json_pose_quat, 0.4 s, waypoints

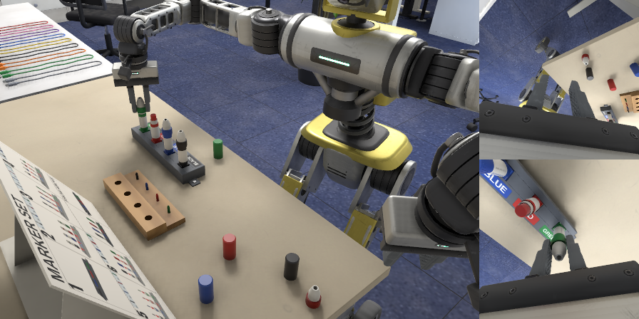R 311 -448 103, 0 -1 -100, 79 -62 1, 24. L 453 323 210, -31 -22 -92, 58 -82 0, 35. Base. Camera 854 387 601, -62 -54 -57, -66 75 1
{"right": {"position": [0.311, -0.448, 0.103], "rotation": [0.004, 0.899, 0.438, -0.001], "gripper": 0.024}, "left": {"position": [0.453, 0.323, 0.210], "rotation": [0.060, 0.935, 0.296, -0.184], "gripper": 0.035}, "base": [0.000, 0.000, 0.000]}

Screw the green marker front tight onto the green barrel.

{"right": {"position": [0.311, -0.449, 0.100], "rotation": [0.004, 0.964, 0.264, -0.001], "gripper": 0.039}, "left": {"position": [0.453, 0.322, 0.210], "rotation": [0.059, 0.935, 0.296, -0.185]}}
